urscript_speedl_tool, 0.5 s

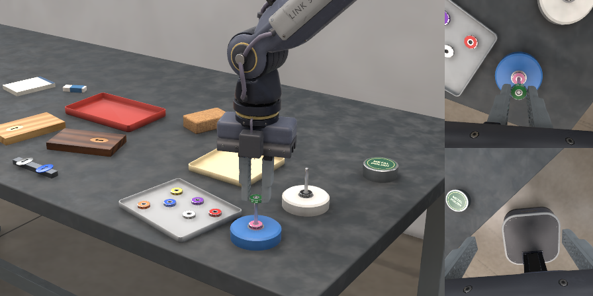R 460 348 1260, 0 100 0, 96 0 28, 110. L 48 512 1014, 0 100 0, 96 0 -28, 20. Camera 591, 0 40 92, 100 1 0

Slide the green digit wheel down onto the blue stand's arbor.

speedl(in_tool([0.000, 0.000, 0.000, 0.00, 0.00, 0.00]), a=5) # right
rq_move(0) # right
speedl(in_tool([-0.001, 0.000, 0.074, 0.00, 0.00, 0.00]), a=5) # left
rq_move(255) # left
